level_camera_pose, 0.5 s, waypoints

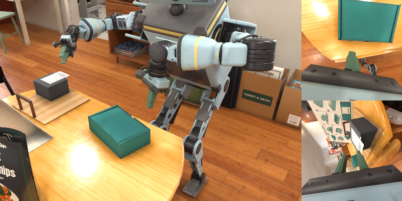R -444 551 1299, -6 31 -95, 1 95 31, 30. L -4 559 880, -19 98 -11, -50 0 87, 0. Base. Camera 690, 0 52 85, 100 0 0
R389638575494531405501595531030 L499640470481598489450500587000 B500500500

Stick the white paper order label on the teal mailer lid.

R389651567492518402501598518030
